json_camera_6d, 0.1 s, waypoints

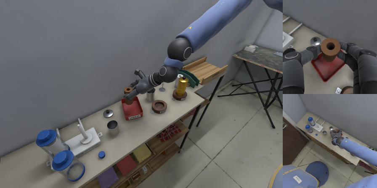R -66 -10 693, -66 28 70, 44 -61 66, 39, tips 0 -31 176, 15 30 178, -15 31 178. Base. Camera 620, -1 -74 -68
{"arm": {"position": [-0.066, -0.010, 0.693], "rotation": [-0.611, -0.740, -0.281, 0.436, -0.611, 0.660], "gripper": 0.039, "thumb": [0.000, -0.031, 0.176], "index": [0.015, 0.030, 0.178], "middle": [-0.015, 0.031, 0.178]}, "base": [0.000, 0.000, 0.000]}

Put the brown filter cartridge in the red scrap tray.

{"arm": {"position": [-0.060, -0.013, 0.699], "rotation": [-0.609, -0.743, -0.280, 0.441, -0.610, 0.659], "gripper": 0.024, "thumb": [0.000, -0.013, 0.170], "index": [0.015, 0.016, 0.173], "middle": [-0.015, 0.017, 0.174]}, "base": [0.000, 0.000, 0.001]}
